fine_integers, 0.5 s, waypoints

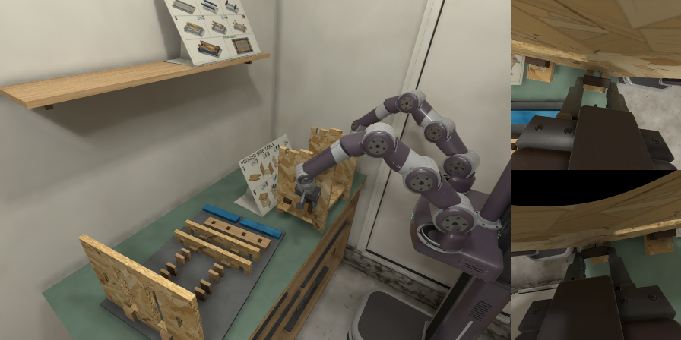R 509 -187 967, 0 45 -89, 100 -2 -1, 39. L 522 193 971, 3 -45 -89, -100 -2 -3, 39. Base. Camera 167 1045 1678, 52 -68 -52, -80 -61 0
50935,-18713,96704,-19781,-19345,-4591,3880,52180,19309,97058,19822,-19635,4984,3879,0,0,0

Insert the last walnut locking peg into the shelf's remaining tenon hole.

51423,-18348,96143,-19601,-19239,-4775,2898,51901,18694,96374,19655,-19636,5074,2896,0,-9,0
